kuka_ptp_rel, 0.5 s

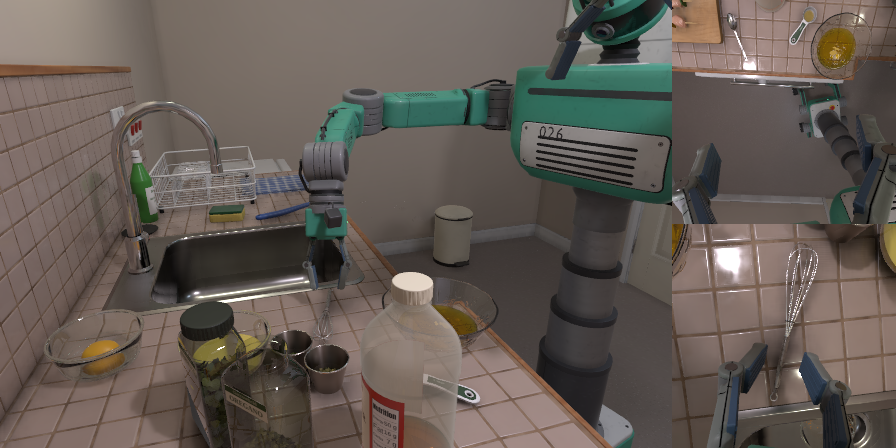R joints 92 24 79 76 -83 -61 -7, 640 -105 959, 18 29 -94, 84 -54 0, 36. L joints 157 22 35 86 -30 -86 30, 485 252 1303, 0 0 -100, 0 -100 0, 116. Torso joints 359. Base. Camera 953 514 1327, -45 -82 -35, -87 49 -3

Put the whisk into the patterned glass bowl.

R: PTP_REL {A1 -2.40, A2 -2.37, A3 -1.62, A4 -3.31, A5 -0.52, A6 3.09, A7 -1.09}
R: GRIP(26.0)
L: PTP_REL {A1 0.05, A2 -0.01, A3 0.01, A4 0.06, A5 0.01, A6 0.01, A7 0.04}
